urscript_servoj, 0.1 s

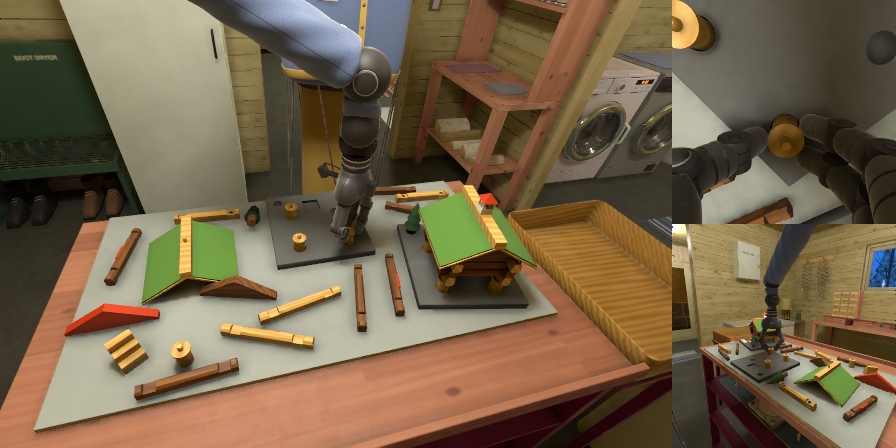R joints 97 14 -117 104 -65 1 27, 677 36 70, -1 -1 -100, -88 48 1, 25, tips 0 -25 176, 15 23 178, -15 22 178. Torso joints 818. Base. Camera 1296 -7 617, -76 1 -65, -2 100 5
servoj([1.6961, 0.2505, -2.0363, 1.8138, -1.1295, 0.0249, 0.4638])
rq_move(213)
set_thumb([0.000, -0.025, 0.176])
set_index([0.015, 0.023, 0.178])
set_middle([-0.015, 0.022, 0.178])
set_torso([0.818])
set_base([0.000, 0.000, 0.0000])

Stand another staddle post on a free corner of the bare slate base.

rq_move(200)
set_thumb([0.000, -0.030, 0.176])
set_index([0.015, 0.028, 0.178])
set_middle([-0.015, 0.027, 0.178])
set_base([0.000, 0.000, 0.0001])
